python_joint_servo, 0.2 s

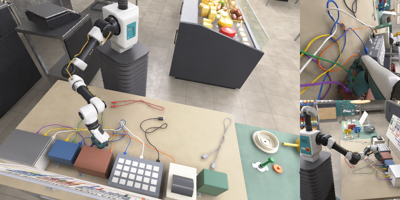R joints 4 60 85 53 -56 -45, 442 -624 37, 4 -53 -85, 84 48 -26, 0, tips 18 38 106, 20 54 108, 7 45 63, -10 43 56, -22 41 51. Torso joints 328. Base. Camera 874 -768 910, -39 53 -75, 75 66 7
arm.servo_j([0.076, 1.046, 1.488, 0.926, -0.976, -0.786])
arm.gripper.move(0.000)
arm.move_thumb(0.018, 0.038, 0.106)
arm.move_index(0.020, 0.054, 0.108)
arm.move_middle(0.007, 0.045, 0.063)
arm.move_ring(-0.010, 0.043, 0.056)
arm.move_little(-0.022, 0.041, 0.051)
torso.move(0.328)
base.move(0.000, 0.000, 0.000)

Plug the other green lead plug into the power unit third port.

arm.servo_j([0.069, 1.050, 1.498, 0.927, -0.974, -0.778])
arm.move_thumb(0.020, 0.050, 0.099)
arm.move_index(0.022, 0.042, 0.100)
arm.move_ring(-0.010, 0.043, 0.057)
